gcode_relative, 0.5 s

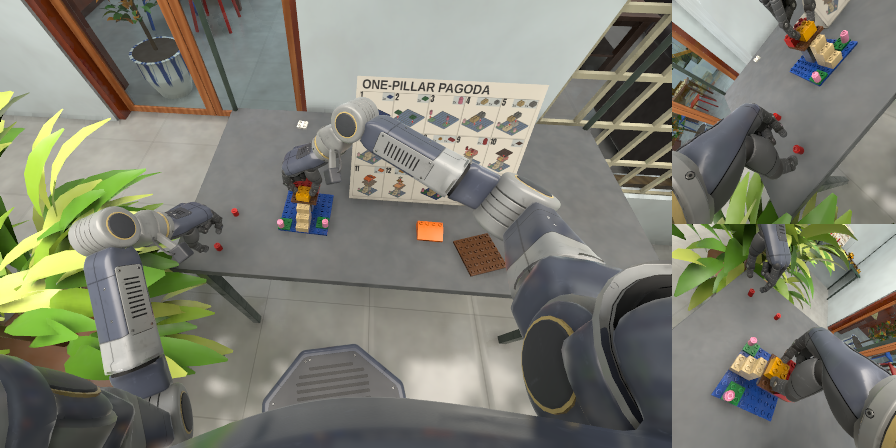R 525 22 98, 2 -1 -100, 24 97 0, 15, tips 18 26 124, 15 66 125, 7 45 63, -10 43 56, -22 42 50. L 441 246 56, 0 0 -100, -85 52 0, 21, tips 15 -22 124, 15 -72 125, 6 -43 74, -10 -40 66, -21 -39 60. Base. Camera 101 -7 644, 51 -6 -86, -12 -99 0

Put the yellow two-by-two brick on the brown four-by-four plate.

T1 G91 G1 X1.0 Y0.9 Z-1.0 A0.0 B0.0 C0.0 S0.6
T1 M100 (thumb) 0.5 -0.1 0.7
T1 M100 (index) 1.1 -2.1 -0.6
